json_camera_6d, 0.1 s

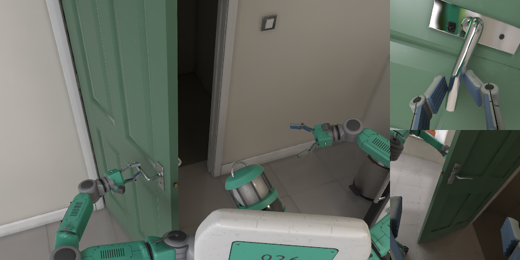R 376 42 1544, -97 20 16, -7 -81 58, 116. L -228 158 1649, 82 -37 43, 25 92 30, 24. Base. Camera 2281, 2 -72 -69
{"right": {"position": [0.376, 0.042, 1.544], "rotation": [-0.243, -0.553, -0.797, -0.070, -0.809, 0.583], "gripper": 0.116}, "left": {"position": [-0.228, 0.158, 1.649], "rotation": [0.508, 0.143, -0.849, 0.250, 0.919, 0.304], "gripper": 0.024}, "base": [0.000, 0.000, 0.000]}

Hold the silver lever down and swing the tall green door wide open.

{"right": {"position": [0.376, 0.042, 1.544], "rotation": [-0.243, -0.553, -0.797, -0.070, -0.810, 0.583], "gripper": 0.116}, "left": {"position": [-0.231, 0.152, 1.647], "rotation": [0.506, 0.105, -0.856, 0.289, 0.914, 0.283], "gripper": 0.001}, "base": [-0.044, 0.048, -0.050]}
